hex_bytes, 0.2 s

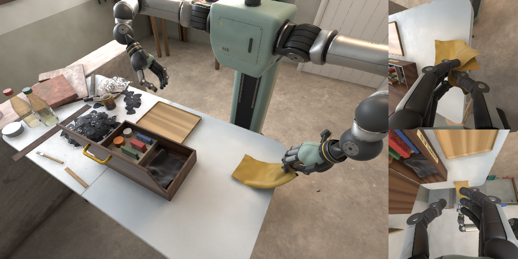R -164 488 682, 52 66 -54, 67 7 74, 26, tips 0 -23 145, 23 21 147, 0 21 147, -23 22 146. L 284 589 367, -30 89 34, 73 45 -51, 0, tips 0 6 145, 23 4 144, 0 -9 149, -23 4 144. Base. Camera 729, -3 74 67, 100 4 0

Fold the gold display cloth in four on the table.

8048027FB800800800C8B80080080080080080080080080080080080080A7DC7CB7817DF7E3FFF800800800800800800800800800800800800800800800
